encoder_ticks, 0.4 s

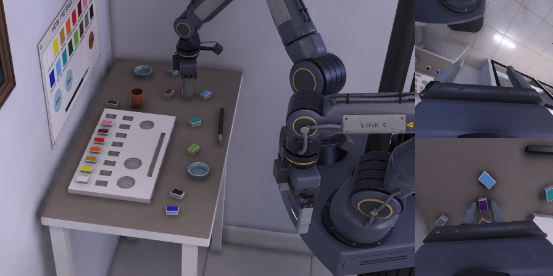R joints 54 30 5 97 -25 39 -26, 330 -538 22, 0 0 -100, 11 99 0, 32. L joints -28 -17 -12 123 -23 80 22, 261 240 270, 0 0 -100, 0 100 0, 110. Torso joints 529. Base. Camera 643 1154 1209, -17 -76 -62, -98 20 3
2664,2394,2110,3153,1769,2497,1751,32,1729,1859,1907,3451,1785,2956,2297,110,529,0,0,2048

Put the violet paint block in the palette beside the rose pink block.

2664,2400,2108,3151,1768,2493,1752,0,1729,1859,1907,3451,1785,2956,2297,110,529,0,0,2048
